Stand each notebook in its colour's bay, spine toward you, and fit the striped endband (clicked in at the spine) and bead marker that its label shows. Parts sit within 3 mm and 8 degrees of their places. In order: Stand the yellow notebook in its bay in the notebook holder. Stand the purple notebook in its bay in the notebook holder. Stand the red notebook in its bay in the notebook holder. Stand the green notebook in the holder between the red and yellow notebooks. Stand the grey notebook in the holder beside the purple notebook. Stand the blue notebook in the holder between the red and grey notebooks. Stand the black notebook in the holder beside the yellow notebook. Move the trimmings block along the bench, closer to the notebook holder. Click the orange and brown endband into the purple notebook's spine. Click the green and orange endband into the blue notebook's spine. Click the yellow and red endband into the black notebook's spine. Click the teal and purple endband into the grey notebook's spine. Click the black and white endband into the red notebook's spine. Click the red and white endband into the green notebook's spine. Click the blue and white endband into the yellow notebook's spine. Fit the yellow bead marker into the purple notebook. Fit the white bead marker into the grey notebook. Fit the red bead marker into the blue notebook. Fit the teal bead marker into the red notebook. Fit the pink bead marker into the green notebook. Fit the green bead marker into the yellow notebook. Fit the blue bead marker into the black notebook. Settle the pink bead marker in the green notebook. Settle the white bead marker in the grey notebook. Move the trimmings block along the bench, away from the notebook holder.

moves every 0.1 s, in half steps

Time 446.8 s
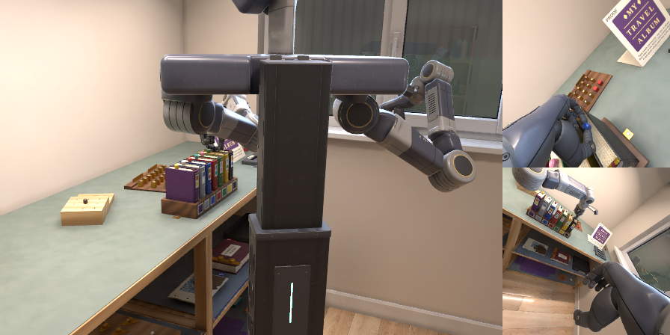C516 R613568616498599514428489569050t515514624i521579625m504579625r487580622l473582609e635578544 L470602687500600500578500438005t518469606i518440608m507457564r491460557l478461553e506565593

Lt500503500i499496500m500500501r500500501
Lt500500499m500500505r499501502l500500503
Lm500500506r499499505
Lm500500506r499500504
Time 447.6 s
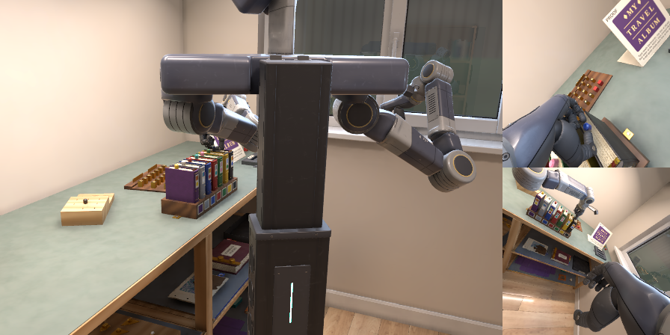C516 R613568616498599514428489569050t515514624i521579625m504579625r487580622l473582609e635578544 L470602686500600500578500438009t518470606i518436608m507457573r490460563l479461557e506565593

L497482492r500500502
L493466483r500500502l500500502
L478468457500498500500t500501500
L466480430e534516468
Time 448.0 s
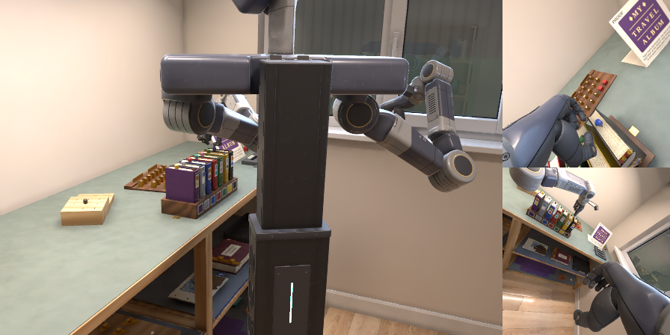C516 R613568616498599513428489569050t515514624i521579625m504579625r487580622l473582609e635578544 L467597680500600500579500439011t517472607i518434608m507457574r490460566l478461559e508565591

L461488417e534520465
L462490421l501500500e527522466
L473502446e515520477
L485514469
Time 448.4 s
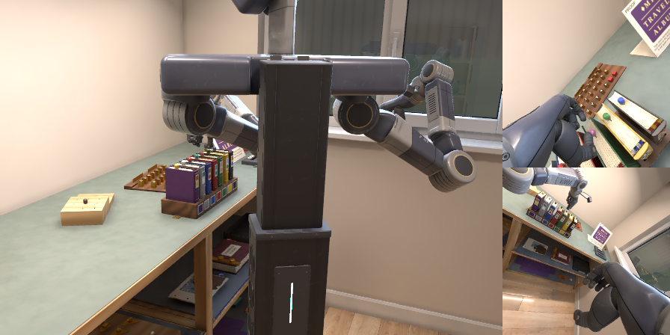C516 R613568616498599514428489569050t515514624i521579625m504579625r487580622l473582609e635578544 L460596666500600501579500438011t517472607i518434608m507457574r490460566l479461560e514569584

L492512486
hold
hold
hold
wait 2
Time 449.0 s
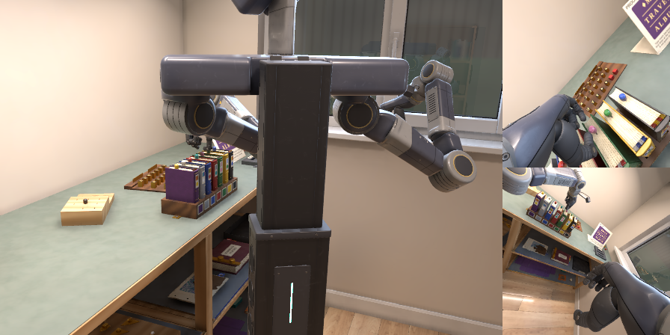C516 R613568616498599514428489569050t515514624i521579625m504579625r487580622l473582609e635578544 L460597666500600500579500438011t517472607i518434608m507457574r490460566l479461560e515571583

hold
L499508498
L500518497
L499520496
L498518497
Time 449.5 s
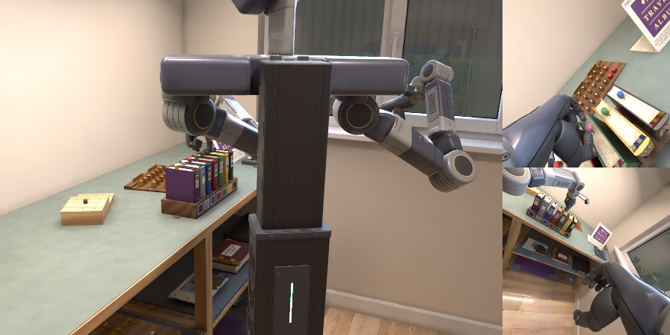C516 R613568616498599514428489569050t515514624i521579625m504579625r487580622l473582609e635578544 L460600666500600500579500438011t517472607i518434608m507457574r490460566l479461560e514572582

L498512497
L499506498
hold
hold
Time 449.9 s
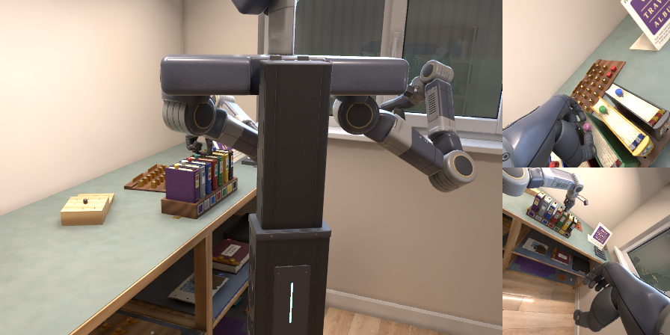C516 R613568616498599514428489569050t515514624i521579625m504579625r487580622l473582609e635578544 L460602666500600500579500439011t517472607i518434608m507457574r490460566l479461560e514573582

Lt500496500i500505500
Lt500495500
Li501506500
Li501506500
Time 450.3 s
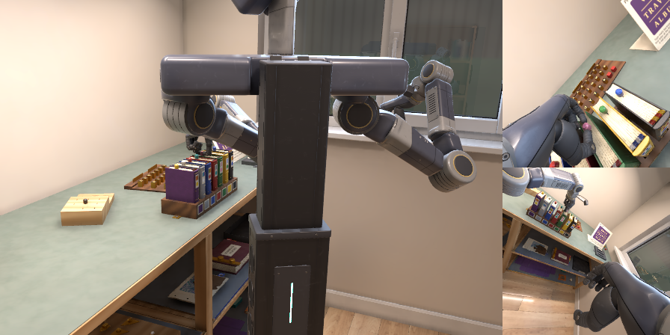C516 R613568616498599514428489569050t515514624i521579625m504579625r487580622l473582609e635578544 L460602666500600500579500438004t517468607i518440608m507457574r490460566l479461560e514573582

Li501506500
Lt500503500i500503500
Lt500500498i500502498
Lt501496497i501503497m500500498r500499498l500500498
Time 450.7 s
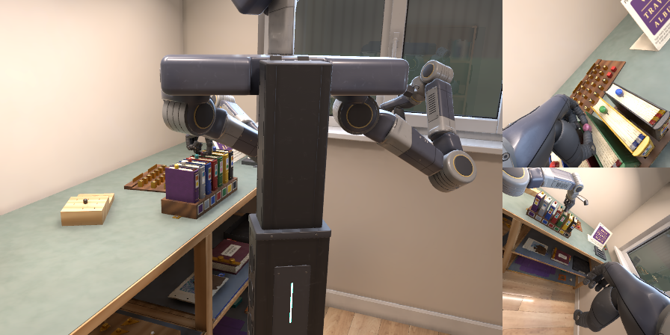C516 R613568616498599514428489569050t515514624i521579625m504579625r487580622l473582609e635578544 L460602666500600500579500439004t517469606i518443608m507457574r490460566l479461559e514573582

Lt501493497i501504497m500500497r500500497
Lt501495498m500500497l501500497
Lt501495498i501506498m500500497r500500497
Lt500495498m500500497r500500497l501499497
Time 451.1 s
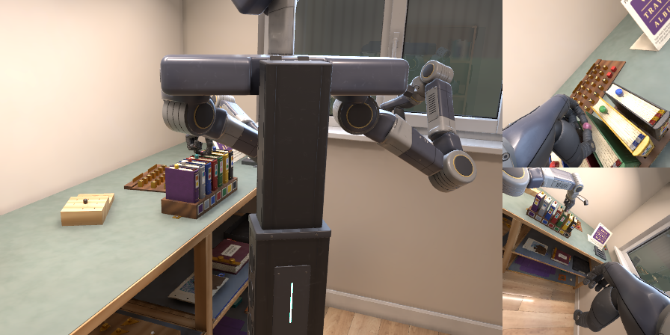C516 R613568616498599514428489569050t515514624i521579625m504579625r487580622l473582609e635578544 L460602666500600500579500439002t518466606i519443608m507457570r490460562l479461556e514573582

Li501507497m500500497r500500497
Lm500500497r500500497l500500498
L498498497m500500497r500500497l500500498
L498496497
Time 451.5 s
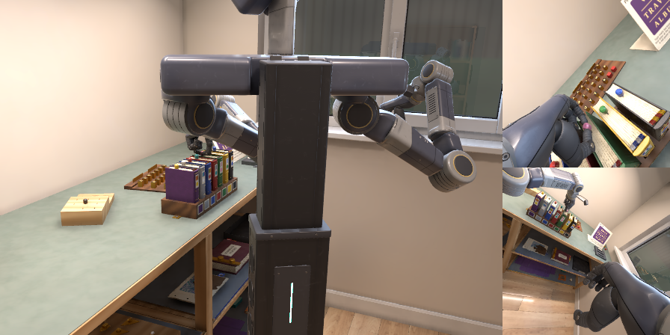C516 R613568616498599514428489569050t515514624i521579625m504579625r487580622l473582609e635578544 L460602666500600500579500439002t518466606i518443608m507457566r491460559l479460553e514573582

L500496497m500500497r499499498l500499498
L502498496
L502500496
L499502496t500496498i501505498m500499499
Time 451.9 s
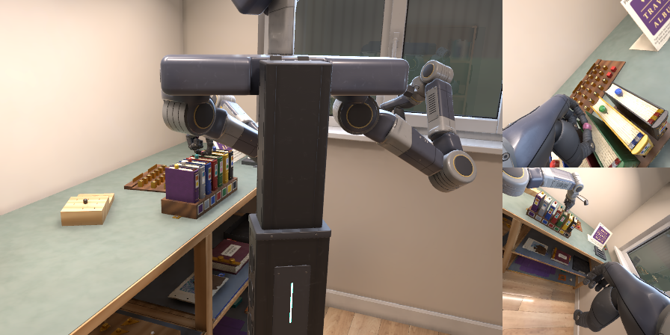C516 R613568616498599514428489569050t515514624i521579625m504579625r487580622l473582609e635578544 L461602665500600500579500439002t518466606i518443608m507457564r490459557l479459552e514573581

Lt500499499i500502499m500500501
L499500498t500501500i500499500
Lt500502500i500498500
Lt500504501i500497500
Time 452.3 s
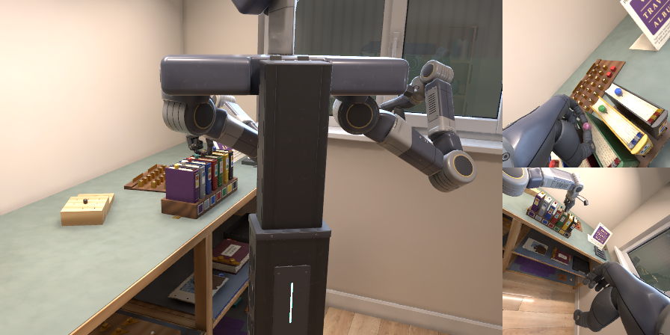C516 R613568616498599514428489569050t515514624i521579625m504579625r487580622l473582609e635578544 L461602665500600500579500439004t518468606i518441608m507457565r490459557l479459552e514573581

Lt500505500i499496499
Lt500503500i499496500r500500501l500500501
Lt500500499i499497500m500500505r500500502l500501504
Li500498500m500500506r500499505l500501503
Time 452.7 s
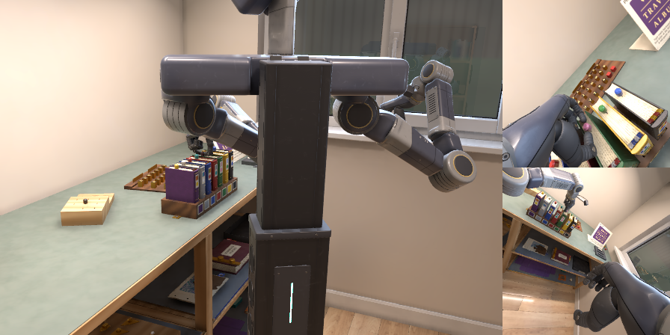C516 R613568616498599514428489569050t515514624i521579625m504579625r487580622l473582609e635578544 L461602665500600500579500439009t518471606i518437608m507457567r490460559l478460554e514573581

Lt500499500m500500506r500500504
Lm499500505l501501503
Lr500500502
Lr500500502l501501503
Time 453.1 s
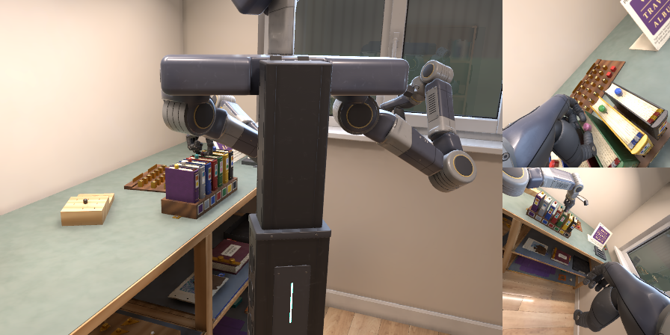C516 R613568616498599514428489569050t515514624i521579625m504579625r487580622l473582609e635578544 L461602665500600500579500439009t518471607i518436608m506457573r490459563l479461557e514573581

L498496497t499504500i499496500m500499501r500500502
L494482492t499505500i499495500r500500502l500500502
L487468482r500500502
L468472459t500502500
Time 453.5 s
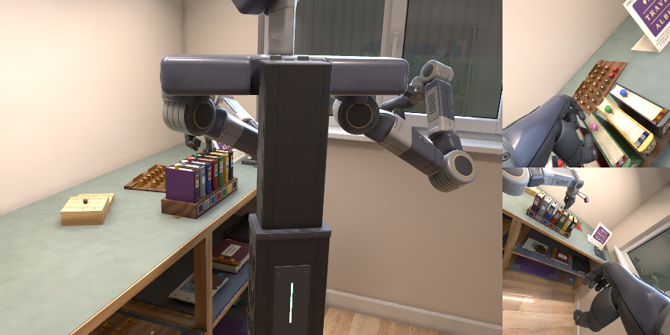C516 R613568616498599514428489569050t515514624i521579625m504579625r487580622l473582609e635578544 L459598663500600500579500438017t517475606i517431608m506456574r490459565l479461559e515572581

L447484437e507504490
L437492424e505506489
L436492423500498500500e500508493
L436492423
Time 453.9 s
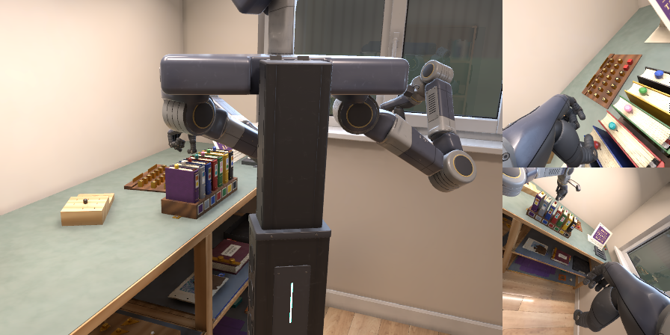C516 R613568616498599514428489569050t515514624i521579625m504579625r487580622l473582609e635578544 L446596647500600501579500439017t517476606i517431608m506456574r490459566l479461560e516574579

L436492423
L437492424498498501500
L442494431
L454496444
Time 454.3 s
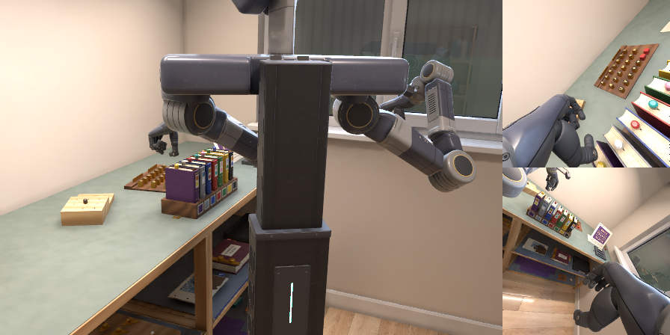C516 R613568616498599514428489569050t515514624i521579625m504579625r487580622l473582609e635578544 L433594632500600500580500440017t517476606i517431608m506456574r490459566l479461560e513576580

L466496460e491494511
L482496479
hold
hold
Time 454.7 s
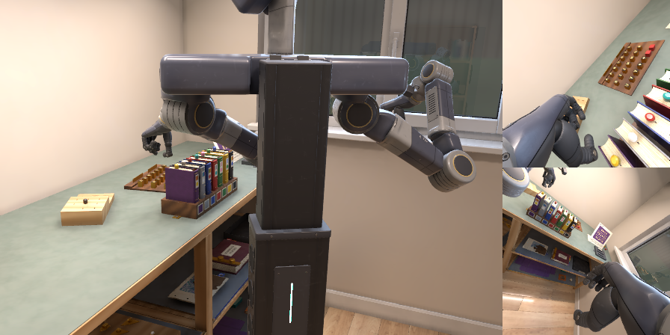C516 R613568616498599514428489569050t515514624i521579625m504579625r487580622l473582609e635578544 L430594628500600500580500440017t517476606i517431608m506456574r490459566l479461560e512576582

L499500498
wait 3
L499502498
hold
hold
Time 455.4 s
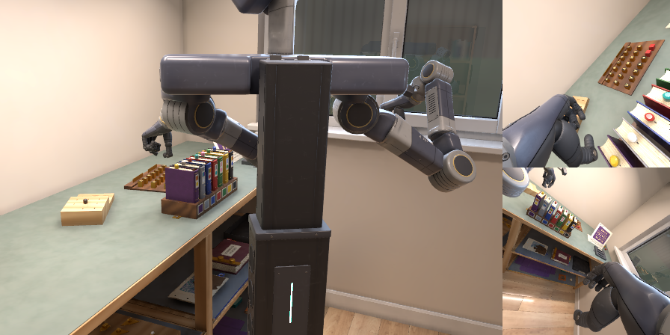C516 R613568616498599514428489569050t515514624i521579625m504579625r487580622l473582609e635578544 L430594629500600500580500440017t517476606i517431608m506456574r490459566l479461560e512576581

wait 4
L518500504t500499500i500501500
L543500511t500496499i500504499m500500499r500500499l500499499
L563500516t500499500i500501500m500500501r500501500l501500500
L571502520t500497499i500503499m500500499r500500499l500500499
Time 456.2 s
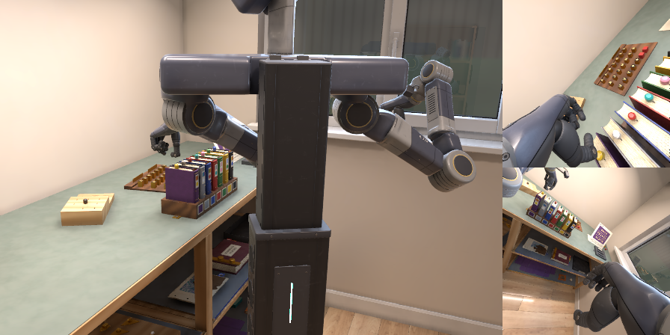C516 R613568616498599514428489569050t515514624i521579625m504579625r487580622l473582609e635578544 L438594631499600500580500440014t517473606i517433608m506456573r490460565l479461559e516577576

L556512516t500499500i500502500m500500501r500500501l500500501
L531518509t501500500i500502499l500499500
L510514503t501498500i501504499m500500499r500500499l501500499
Lt500501500i500501500m500500501r499500500l501500500
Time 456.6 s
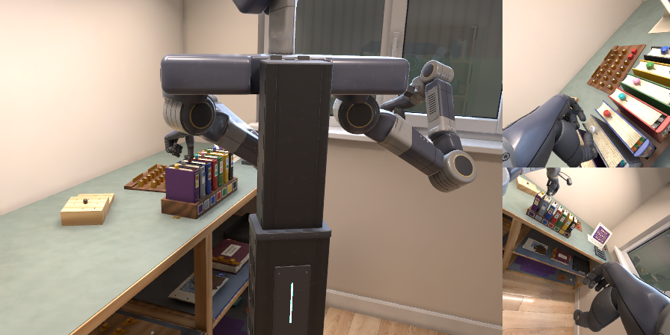C516 R613568616498599514428489569050t515514624i521579625m504579625r487580622l473582609e635578544 L447597634499600500580500440012t518472606i518435607m506456574r490460566l479461559e519579570

L498500497t500497499i500503499m500500499r500500499l500500499
Lt500500501i500498501m500500501r500500501l500500501
hold
Lt500501501
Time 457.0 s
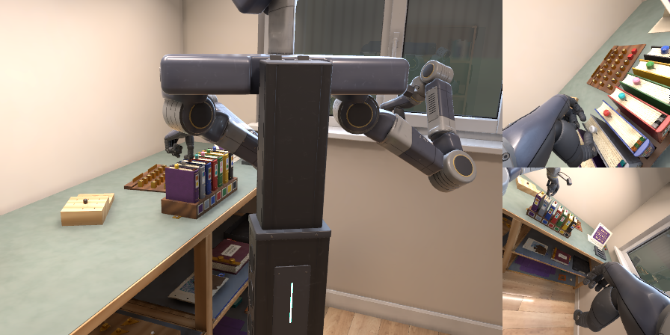C516 R613568616498599514428489569050t515514624i521579625m504579625r487580622l473582609e635578544 L447597634500600500580500440011t518472607i518434608m506457574r490460566l479461560e519579570

hold
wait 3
L499508498e503498498
L499518498500502500500
L500520497
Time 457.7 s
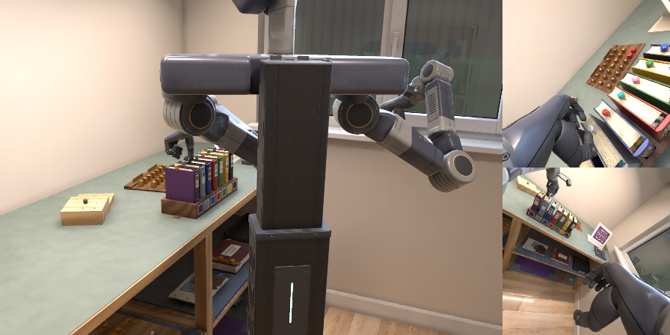C516 R613568616498599514428489569050t515514624i521579625m504579625r487580622l473582609e635578544 L447599634500600500579500439011t518472607i518434608m506457574r490460566l479461560e519580570

L499518496
L498512497
L499506498
L499502498
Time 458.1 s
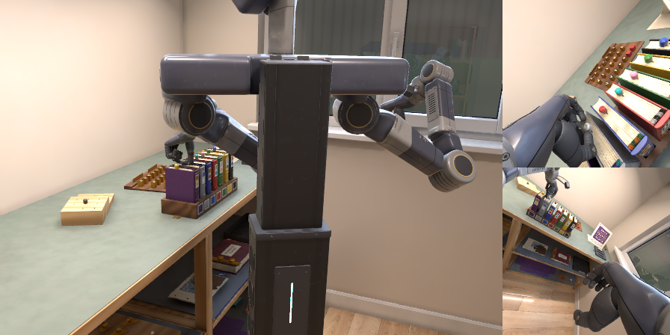C516 R613568616498599514428489569050t515514624i521579625m504579625r487580622l473582609e635578544 L447602634500600500579500439011t518472607i518434608m506457574r490460566l479461560e519581568

hold
Lt500496500i500504500
Lt500495500i500505500
Li500505500
Li500505500
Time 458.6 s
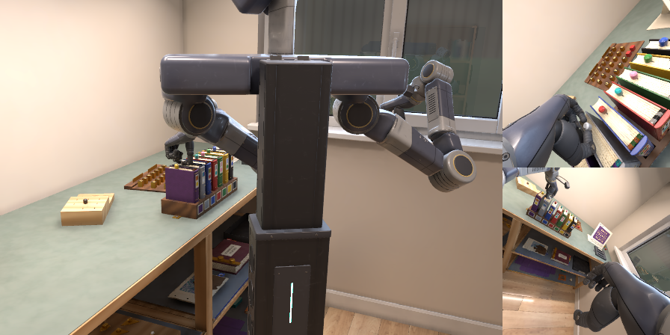C516 R613568616498599514428489569050t515514624i521579625m504579625r487580622l473582609e635578544 L447602634500600500579500439005t518468607i518438608m506457574r490460566l479461560e519581568

Li501505500
Lt500499500i501505500
Lt500502499i500501499
Lt500499498i500502498m500500499r500500499l500500499
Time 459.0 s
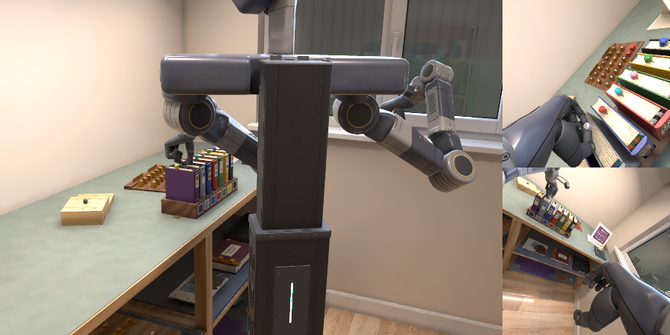C516 R613568616498599514428489569050t515514624i521579625m504579625r487580622l473582609e635578544 L447602634500600500579500439003t517468607i519442608m506457574r490460566l479461560e519581568

Lt501496497i501504497m500500497r500500497l500500497
Lt501494497l501500497
Li501504498m500500497r500500497
Lt500495498i500506498m500500497r500500497l501499498
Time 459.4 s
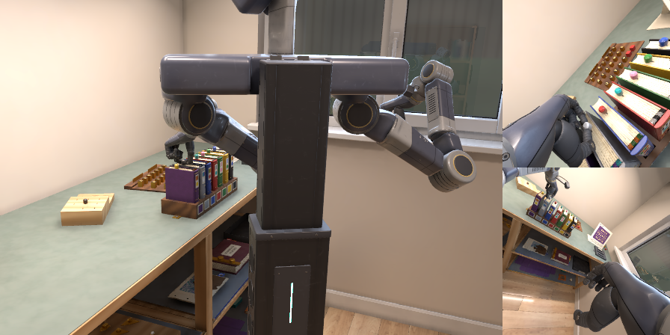C516 R613568616498599514428489569050t515514624i521579625m504579625r487580622l473582609e635578544 L447602634500600500579500439002t518466605i519442607m506456571r490460563l479461557e519581568

Lm500500497l501499498
Lt500495498i501506498m500500497r500500497l500500498
Li501506497m500500497r500500497l500500498
hold
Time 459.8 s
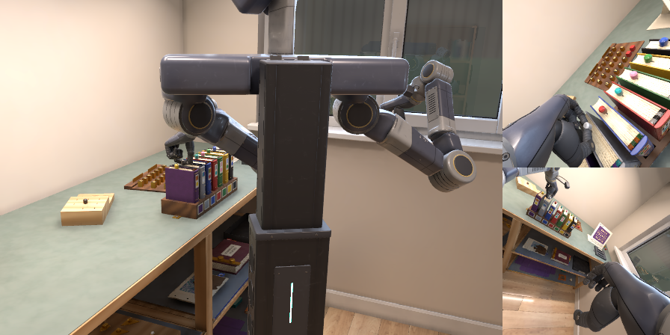C516 R613568616498599514428489569050t515514624i521579625m504579625r487580622l473582609e635578544 L447602634500600500579500439002t518466606i518443608m506456567r490460560l479460554e519581568

L499498498m500500497r500499497l500499498
hold
L500498497
L502498496m500499498r500499499l500499499
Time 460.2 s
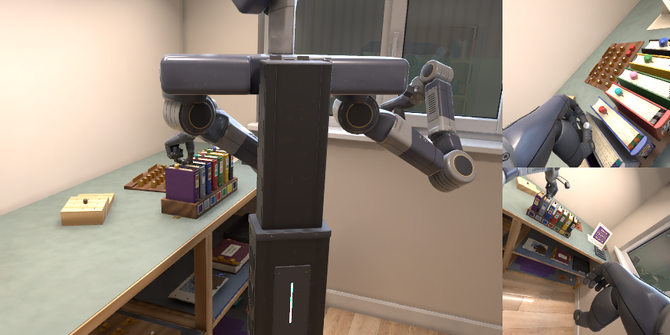C516 R613568616498599514428489569050t515514624i521579625m504579625r487580622l473582609e635578544 L447602634500600500579500439002t518466606i518443608m506456564r490459557l478459552e519581568

hold
L498502497t501496498i501504498
L498502497t500499499i500502499m500501501
Lt500501500i500499500r500501500l500501501
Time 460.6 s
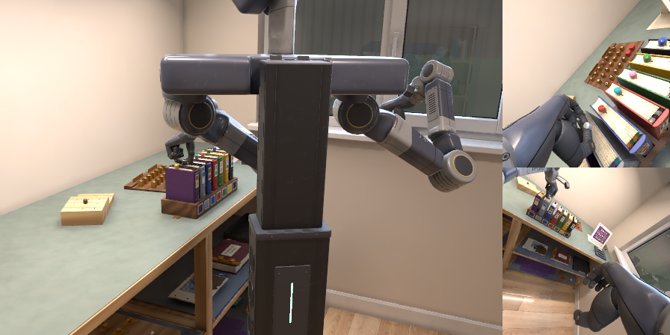C516 R613568616498599514428489569050t515514624i521579625m504579625r487580622l473582609e635578544 L448602633500600500579500439002t518466606i518442608m506456563r490458557l478458552e519582568

Lt500503501i500498500
Lt500504500i500497500
Lt500505501i500496500
Lt500502500i499495500m500500502r500500502l501500501
